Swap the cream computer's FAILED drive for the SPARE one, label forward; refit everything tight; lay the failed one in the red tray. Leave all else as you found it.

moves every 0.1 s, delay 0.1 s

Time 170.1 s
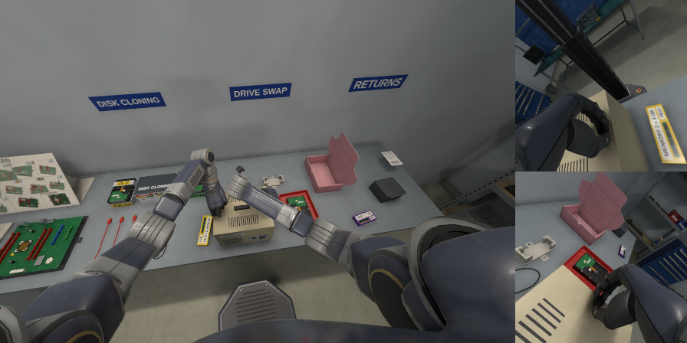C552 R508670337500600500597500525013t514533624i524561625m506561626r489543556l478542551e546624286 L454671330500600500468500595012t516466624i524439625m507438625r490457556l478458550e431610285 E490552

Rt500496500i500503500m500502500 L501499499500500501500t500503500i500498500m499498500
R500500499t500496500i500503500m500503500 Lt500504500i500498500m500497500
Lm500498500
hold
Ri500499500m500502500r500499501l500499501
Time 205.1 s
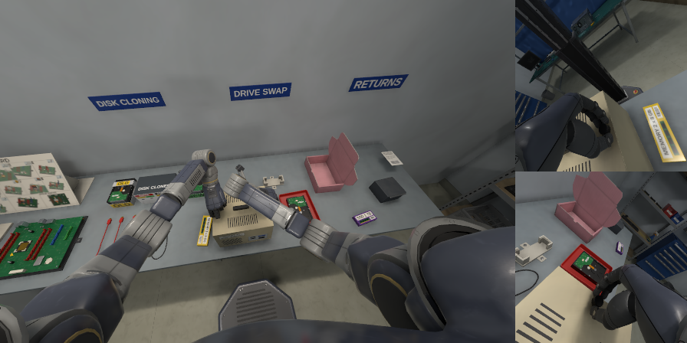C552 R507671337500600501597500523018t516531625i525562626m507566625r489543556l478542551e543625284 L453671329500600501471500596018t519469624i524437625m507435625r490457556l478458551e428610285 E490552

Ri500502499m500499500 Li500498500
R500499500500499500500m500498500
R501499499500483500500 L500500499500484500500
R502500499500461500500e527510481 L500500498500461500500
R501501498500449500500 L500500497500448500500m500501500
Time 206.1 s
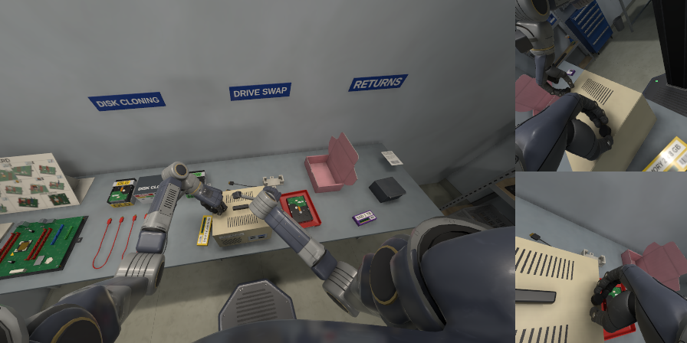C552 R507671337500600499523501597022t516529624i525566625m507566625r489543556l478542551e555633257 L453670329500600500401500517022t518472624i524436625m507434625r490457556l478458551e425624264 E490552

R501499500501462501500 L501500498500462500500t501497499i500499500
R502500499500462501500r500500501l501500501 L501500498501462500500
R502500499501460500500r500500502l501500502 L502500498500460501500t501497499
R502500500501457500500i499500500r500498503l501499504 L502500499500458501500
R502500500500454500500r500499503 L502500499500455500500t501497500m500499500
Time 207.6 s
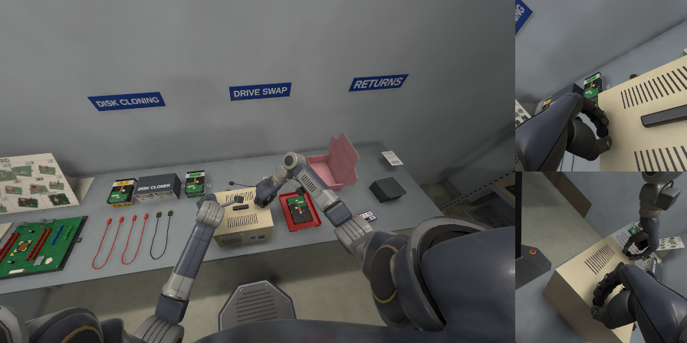C552 R508670337500600500409500459015t515533624i524563626m506564625r490540566l479539559e567622285 L453670329500600501546501411018t515471624i524439625m507437625r490460565l479461560e442633230 E490552

Rt501511496i499493498m500495498r500500497 Lt502484495i499507498m499507497
Rt501510497i499493498m500494498r500500497l501501497 Lm500508497r500500497l501499497
R500499498t501512496i498492497m500493497 Lt500491497i499504499r500500497l501499497
R500499498500513500500t503521492i498487496m500488496r500500497 L499500499499513499500t501483494i499507498m500512495
R500500498500530500500t503524490i498486495m500487495r500501497l500500498 L499500499499530499500t501478491i499510496m499514494r500499497l500500498
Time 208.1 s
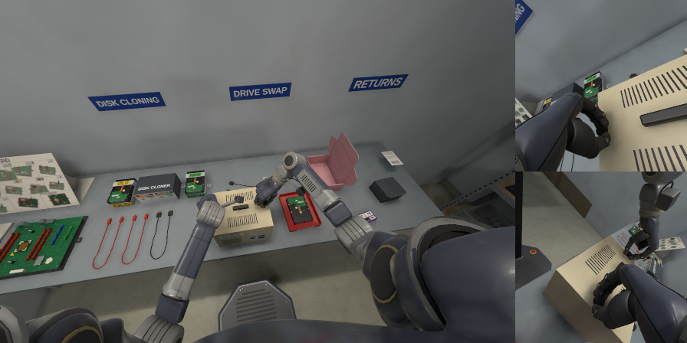C552 R508671337500600500408500462012t515535624i524561625m506563624r490540561l479540555e567622285 L454671329499600500544501410011t516466623i523441624m506437625r490460561l479460555e442633230 E490552

R500499498500539500500t504524490l500500498 L499499498500539500500t501474489i499511496m499514494r500499497l500500498
R500499498500541499500t506525490i498488496r500501497l500501498 L499499498501541500500t501471486i498512495m499515493l500500498
R500499499500541499500t509527488i497488495m498484493l500501498 L499499500501542500500t501469485i497513495m500518492r500499497l500499498
R500500500501544499500t511530486i497487495m498482492r500501498 L499499501501544500500t501469484i497512495m500518491
R500500500501548499500t512531485i497487494m498481491r500501499l500501499 L499499501501547499500l500499499
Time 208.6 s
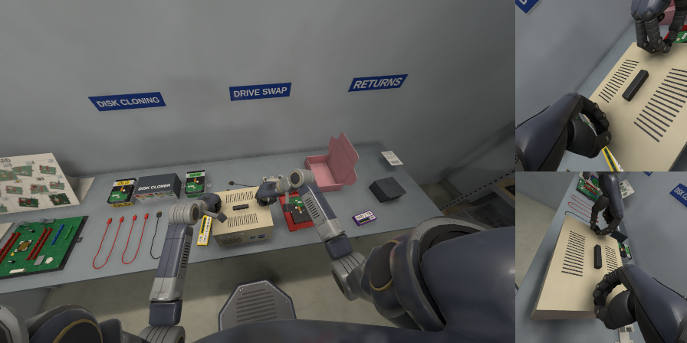C552 R507671337500600499406500534010t510536623i524558625m506564625r490541557l478541552e561631264 L453671329499600500472500404008t518464623i523444624m506438624r490458557l478460552e444633228 E490552

R500499500500548500500t512530486m499482492l500501499 L499499501500548499500r500499499l500499499
R501499500500546500500t513528487i496488495r500501499 L500499502500548500500t499470485i498511495m499517492e474495538
R501499501500545499500t515526488i497491496m500483492r499501499 L500499503500546500500
R502499501500542499500t516525489 L500499502500542500500t496471486i498510496m499514493
R503499500500540499500t517524490i497493497m500484493 L501499502500539500500t494472487
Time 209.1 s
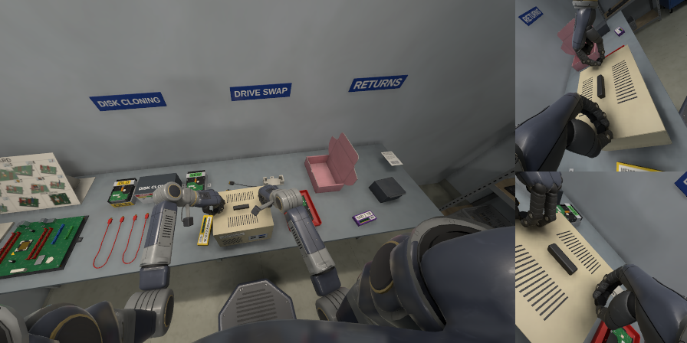C552 R507671337500600499465501594008t508537622i524556624m505564625r490542556l478542551e549633244 L453671329500600500408500460007t522464623i524443624m507440624r490457556l478458551e435632245 E490552

R503499500500540499500t517523490r500501500 L501499501500539500500
R505500500500540499500t518522491i497494498 L502499501500539500500t491474487m500512494
R505500500500538500500t515523490i498491497m500482492 L502498502500537500500t490475488
R507499500500526499500t508524489i498489496m501479490 L502498502500525500500i498511496m500511495
R507499498499511499500t495517492i498490496m501483493 Lt489476489
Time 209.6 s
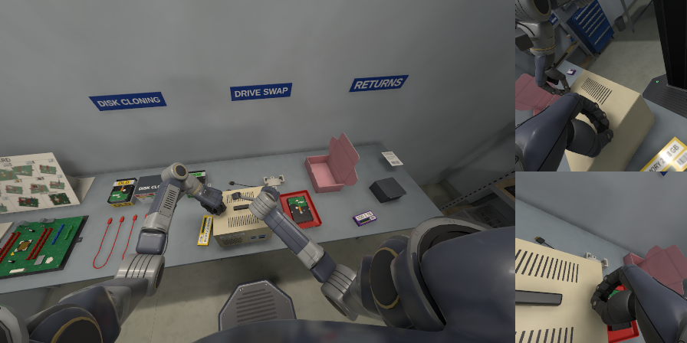C552 R507671338499600501532499595000t525546620i523556624m505563625r490543556l478542551e555633255 L453671329500600500404501528007t523463623i524442624m506440624r490457556l478458551e426624263 E490552

R506500495t493515493 Lt488476488
Rt493512495i498490497m498487495
Rt494510496i499491497m498487495 Lt492481492i497508497m500509496
Rt493504499i499495498m499491496r500499502l500499501 Lt495493498i499503499m500504499
Rt491490502i500504500m500499498r500500504l501498505 Lt500501500i500499500m500499500
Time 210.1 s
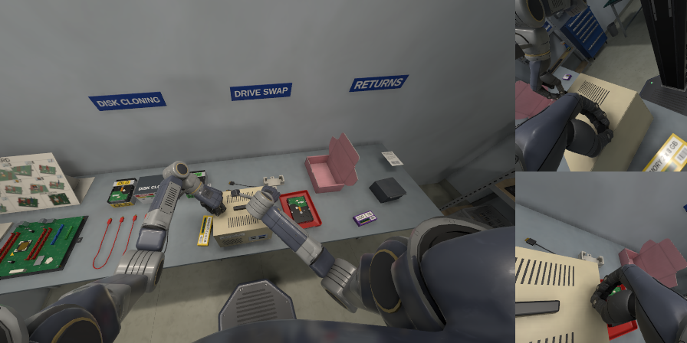C552 R507670338499600501537499593000t525547620i523556625m506562626r490543556l478542551e556633258 L453671328501600500405501531007t523463623i524442624m506440624r490457556l478458551e426623265 E490552

Rt490480503i501511500m500506499r500498505 Lt500502500i501498500m500498500
Rt489478504i501512501m500506500r500498508l501498507 Lt499503500i500497500m500497500
Rt487476504m500506500 Lt498504500i500496500m500496500
Rt493488501m500503500 Lt494508501i500493500m500494500r500502503l500500502
Rt499498500m500501500r500500502 Lt491509501i499493500r500502506l500501503
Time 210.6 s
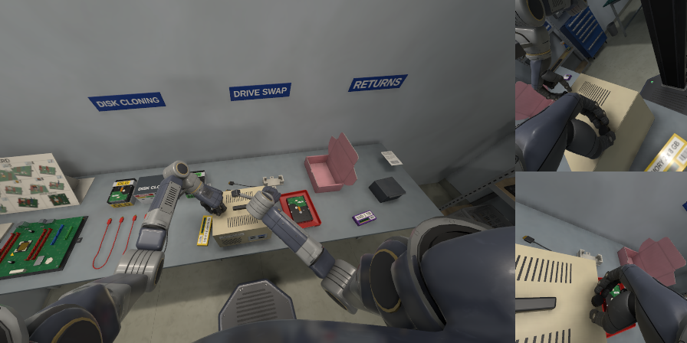C552 R507670337500600501537500593030t514523625i524568626m507569625r490540565l479539559e555633259 L453671329500600500405500531017t525469623i525437625m506436625r490457556l478458551e425623266 E490552

Rt502503500 Lt489508501i499495501r500502506l501503504
Rm500499500 Lt494504501m500499501r500500503l501502505
Lt498500500r500500502l500500503
Lr500500502l500500503
Rt500501500 Lt501498500
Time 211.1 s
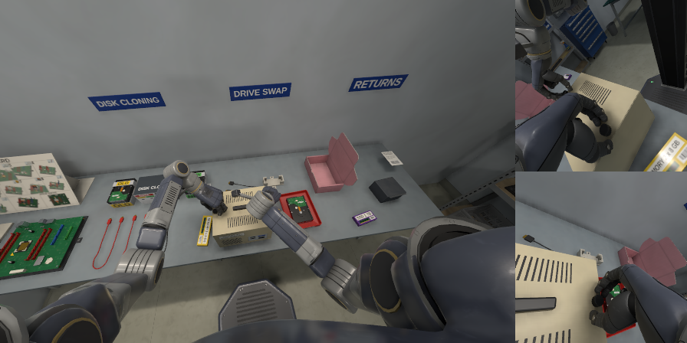C552 R507671337500600500537500593029t515524625i524569626m507569625r490540566l479539559e555633258 L453671329500600500405500531030t514477624i524431626m506432626r490459562l478460557e425623266 E490552

Lr500500502
Lr500500502l501500502
R500500500500499500500 L500500499500499500500r500500502
R499500500500490500500 L499500498500490500500m500499500
R499500500500480500500t500504500i500496500m500497500 L498500497501480500500t500496500i500504500m500504500
R500499499500484500500t500506500i500494500m500495500 L499500498501484500500t500495500i500506500m500505500
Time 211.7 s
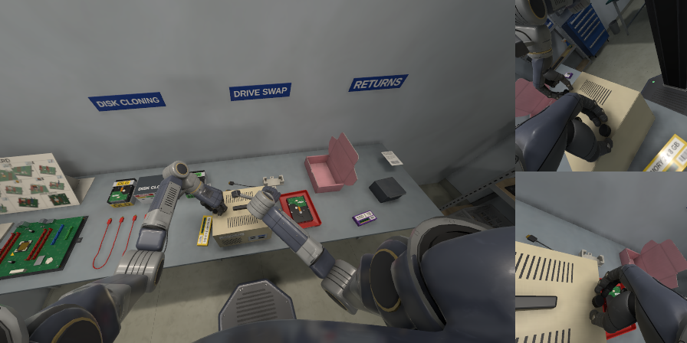C552 R507671337500600500531500595029t515525625i524569626m507569625r490540566l479539559e554633257 L453671329500600500403500525029t515475624i524431626m506431626r490460566l479461560e425624264 E490552

Rm500495500 Lt500495500m500505500
R500500500501499500500t500505500i500494500m500495500 L500500500500499501500t500495500i500506500m500506500
Rt500505500i500495500m500495500 L500500500t500496500i500505500m500505500
Rt501511497i499494498m500495498r500500499 L500500499500500500500i500502500m500502500
Rt503524490i498489495m499490495r500500497l500501498 Lt501488496i499506498m500505497r500500499l500500499
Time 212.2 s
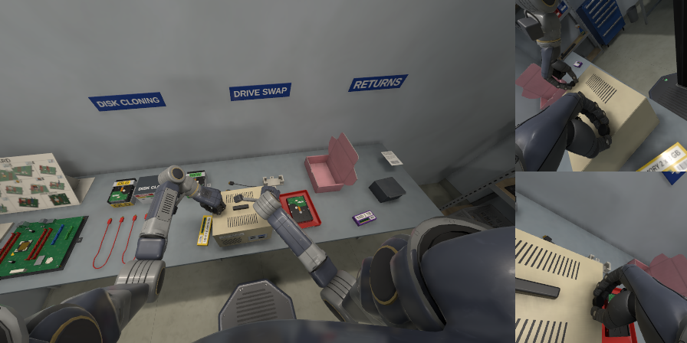C552 R507671338500600500517500599016t515531625i524561626m507562626r490540566l479539559e553633252 L452671329500600500401500511015t515469625i524438626m506439626r490460566l479461560e426626260 E490552

Rt504532485i497486494m499487493l501500497 Lt502475490i498512495m500511494r500500497l500500497
Rr500500497l501501497 Lt503470487i497515494m499514493
Rt503528487r500500497l501501497 Lt503470486i497515494m499514493r500500497
Rt503529486i497486494m499486493r500500497 Lt504469485i497516493m499515492r500500497l501499497
Rt503531485i497485494r500500497l500500498
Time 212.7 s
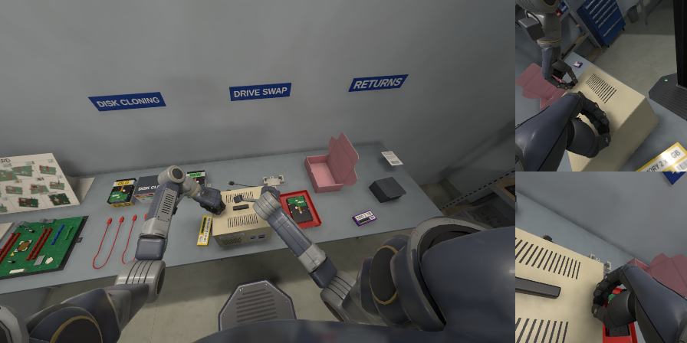C552 R507671337500600500517500599011t515535624i524560625m506561625r490540562l479540556e553633251 L452671329500600500401500511011t515466624i524440625m505440625r490460563l479461557e426626260 E490552

Rr500500497l500500498 Lt504471487i497515494m500514493r500500497
Rl500500498 Lt504472487i497514494r500500497l500500498
Rr500501497l500501498 Lt504473488i497513495m500513494l500500498
Lt503474489i497512495m500512494r500499497l500500498
L502499499t503475490l500499498
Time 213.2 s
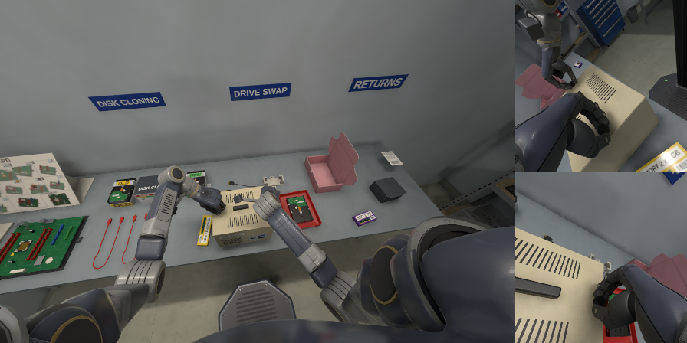C552 R507671337500600500517500599011t515535624i523560625m505561624r490541558l479541552e553633251 L452671329500600500401500511010t515466624i524441625m505440625r490460558l479460553e426626260 E490552

Rr500501499l500501499 Lt503476490i497512496m500511495
Lr499499499
Ll500499499
Rr499501499
R501499499500508500500 L502499499500508500500t503476490i498511495r500498499
R501500499499525500500 L502500499500525500500
R502500500499539500500t503524490i499488496m501488495r500501499 L502500500500539501500
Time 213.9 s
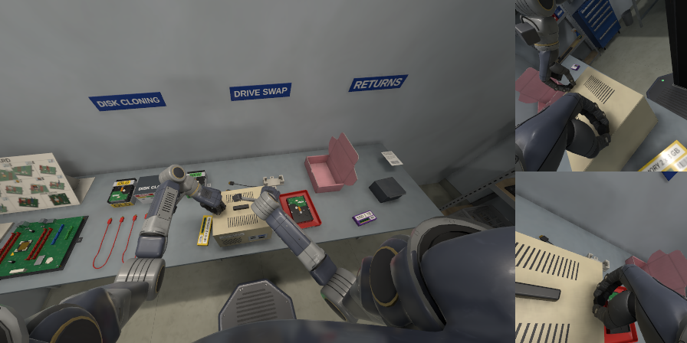C552 R507671338500600500527500596010t513535623i523560625m505562624r490543556l478542551e554633253 L453671329500600500402500521011t516466624i523440625m505440624r490457556l478458551e426625262 E490552

R503499500500547500500t505521491i499490496m501488495 L502499499500547501500t501475489i498513495m501510495
R503499499500547500500t508525489i498490496m500486494 L501499498500547500500t498472487i498516494m501511495
R502498498500530500500t511528488m499485493 L501499498500529500500t496470486i498518494m501510495
R502498497500512500500t514529488 L500499497500510500500t494469485i497518493
Rt516528488m499484493 Lt492470486i497518493
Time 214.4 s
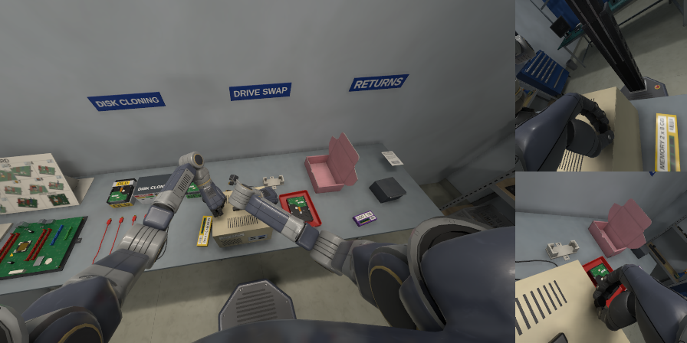C552 R506671337500600501581500559009t505535622i524556623m506563625r490543556l478542551e549628276 L453671328500600500437500578009t523465623i524439625m506444624r490457556l478458551e425615277 E490552

Lt491472487i497515494m500508495
R502498497t514521492i498494497m499488494 Lt493479492i499511496m500506497
Rt505507498i499498499m500496498 Lt497493498i499504499m500502499
Rt500499500i500501500m501501500 Lt501501500i500499500m500499500
Rt500498500i500502500m501502500 Lt500502500i499498500m500498500
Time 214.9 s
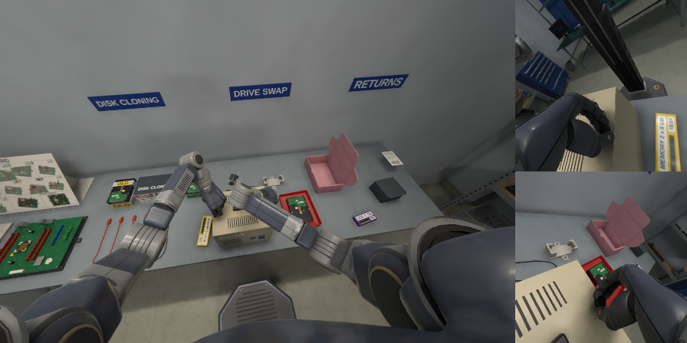C552 R506671337500600501582500558010t505535622i524557624m506563625r490543556l478542551e549628277 L453671328500600500438500578010t523466624i524439625m506443624r490457556l478458551e426615278 E490552

Rt500497500i500503500m500503500 Lt500503500i500497500m500497500
Rt501496500i500504500m500504500 Lt499503500i500496500m500496500
Rt505493501i500507500m500504500r500498504l501498502 Lt496505500i500494500m500492500r500502504l500502504
Rt507494501i499508501m500501500l501497503 Lt494505500i500496500m501492501l500501503
Rt507496501i499507501r500498507l500499504 Lt494503500r500502507l501502506
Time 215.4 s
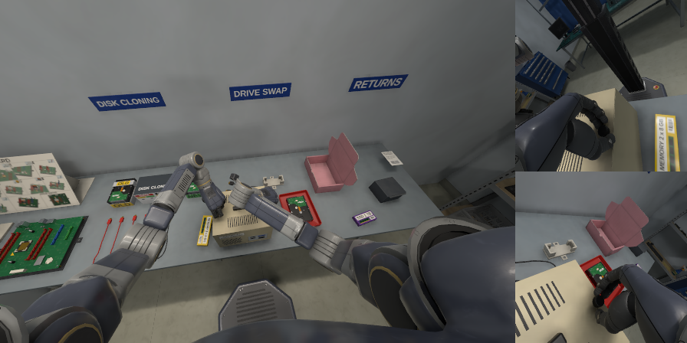C552 R506671337500600501582500557022t508529623i524564624m506568625r490542557l478541552e549628278 L453671329500600500438500578022t521472624i524434625m506436624r490458558l478459553e425615278 E490552

Rt505498501i500502501r500500504l500499503 Lm500498501r500500504l500500503
R501499499t503494501i500505500m500505500r500500503l500500502 L501498500t497505500i500495500m500495500r500500502l500500503
R501493499t502486501i500512501m500514501r500500502l500500502 L501493499t498513500i500485500m500486500r500500502l500500502
R502486499500499500500t501496500i500504500m500505500r500500502 L500486498500499500500t499505500i500495500m500495500
R506481498500493500500t501491500i500508500m500509500r500500502l501500502e508500500 L495481495500493500500t499509500i500491500m500491500r500500502
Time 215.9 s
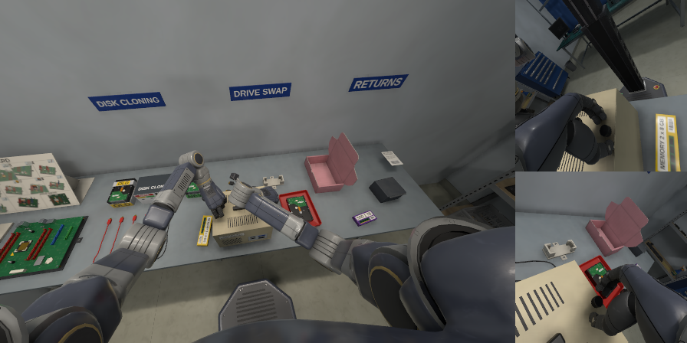C552 R507669337500600500582500557043t514518625i524576626m506576625r490541563l478539556e549628278 L453669329500600500437500578042t515481624i524424625m506424625r490459563l478460558e425614278 E490552

R512478496500486500500t501487500i500513500m500513500r500500502l501500502 L490478493500486500500t500514500i500488500m500488500r500500502l501500501
R517477495500481500500t500478500i500522500m500522500 L486477490500480500500t500522500i500479500m500479500e486508481
R520479495500477500500t500474499i500522500m500525500r500499501l500500502 L484478488500477500500t500526499i500479500m500475500e481507478
R522487494500474500500r500499501 L481486486500474500500m500482500r500501501l500501501e480508473
R524494494500471500500i500509498 L480493486500471500500i500492499e488512469
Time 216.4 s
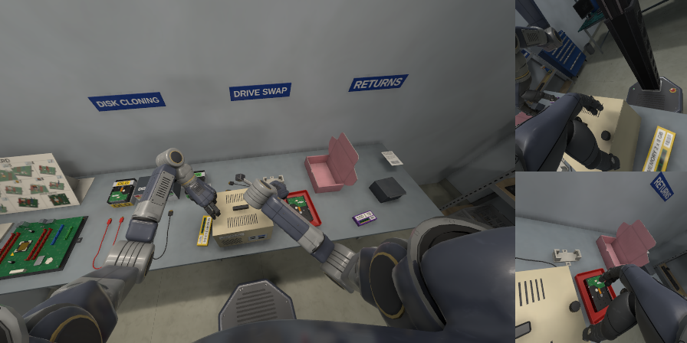C552 R515658336499600500559500581092t515494624i524600626m506601626r490540566l479539559e556631268 L446657325500600501415499553092t515507624i524400626m506400626r490459565l479460559e419618270 E490552

R525490494500470500500 L479490486500470500500i500496499
R526482495501470499500m500501500 L478483486500470500500i500497499
R527479495501470499500 L478481487500470500500
R526481495501471499500 L480481487499471500500
R524483495500473499500 L481482488499473500500
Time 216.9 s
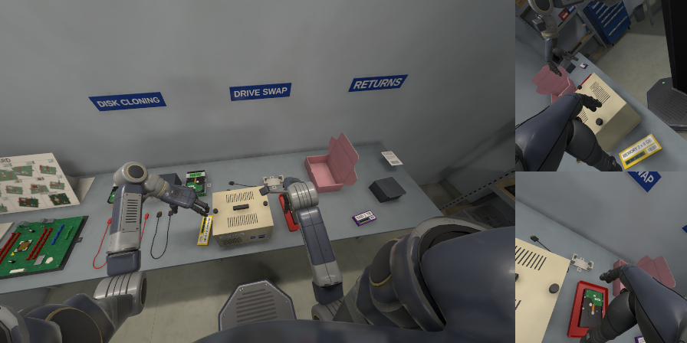C552 R529650334499600500507500600096t515488623i524602626m506606625r490540566l478539560e545633240 L434650318500600501400500498096t515512623i524395624m507394626r490460566l479461560e418626253 E490552

R522484496500475499500 L483483489500475500500
R519486496500478500500 L486486490500479500500
R515488496500483500500 L489489492500484500500
R508493497500490500500 L494494495499491501500
hold
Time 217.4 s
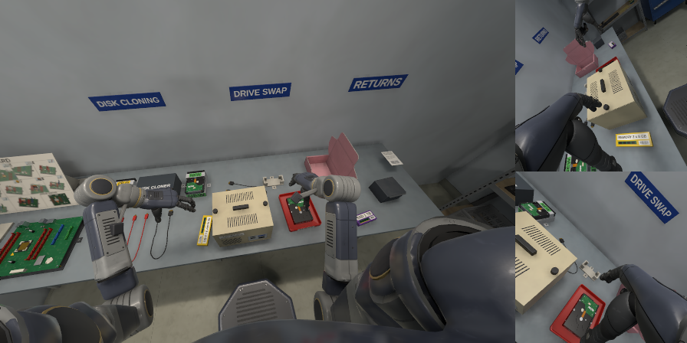C552 R538642332500600500468500595096t515488623i524602626m506606625r490540566l478539560e545633243 L425642313500600501409501459096t515512623i524394624m507394626r490460566l479461560e422629245 E490552

L500500499500500500500
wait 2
L501499499
R501500499
R502501499
hold
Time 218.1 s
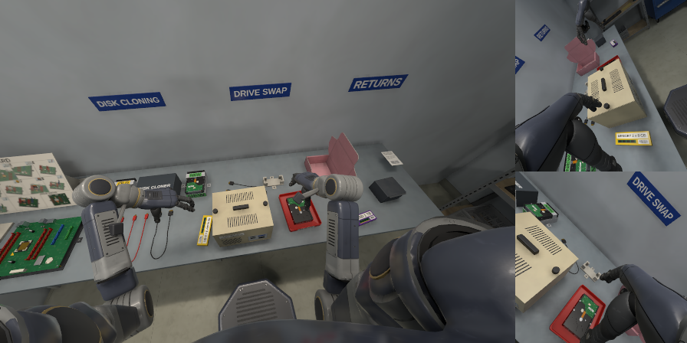C552 R538642332500600500467500594096t515488623i524602626m506606625r490540566l478539560e546633244 L425642313500600500409500459096t515512623i524394624m507394626r490460566l479461560e423629244 E490552

hold
hold
hold
hold
hold
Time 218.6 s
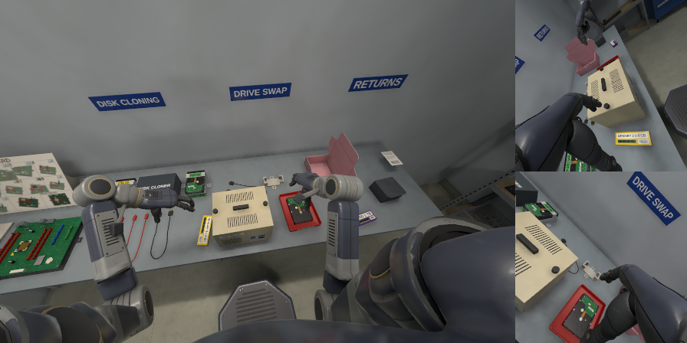C552 R538642332500600500467500594096t515488623i524602626m506606625r490540566l478539560e546633244 L425642313500600500409500459096t515512623i524394624m507394626r490460566l479461560e423629244 E490552

hold
hold
hold
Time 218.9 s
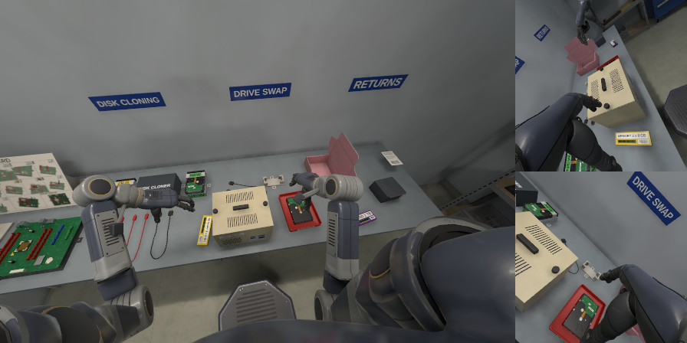C552 R538642332500600500467500594096t515488623i524602626m506606625r490540566l478539560e546633244 L425642313500600500409500459096t515512623i524394624m507394626r490460566l479461560e423629244 E490552

hold
hold
hold
hold
hold
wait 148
done
